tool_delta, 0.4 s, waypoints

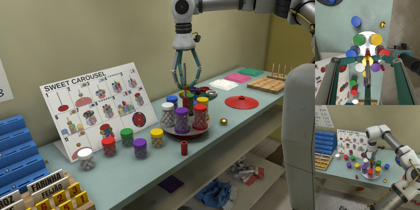R 88 321 889, 0 100 0, 23 0 -97, 29, tips 0 -20 199, 18 11 199, -18 11 199. Base. Camera 527, -3 41 91, 100 6 0

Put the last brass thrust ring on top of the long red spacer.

R500500538500500500485t500512496i482493494m520490493 B500500500
